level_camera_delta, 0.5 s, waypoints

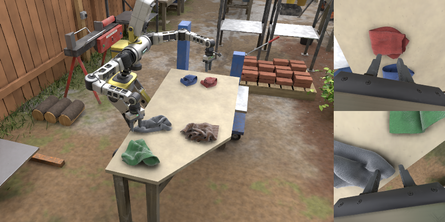R -179 1009 1310, 0 100 0, -72 0 -69, 47. L 339 921 1964, 1 100 -8, -62 -6 -78, 40. Base. Camera 1803, 1 56 83, 100 -1 0

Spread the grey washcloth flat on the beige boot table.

R500517500 L479468514490533496500
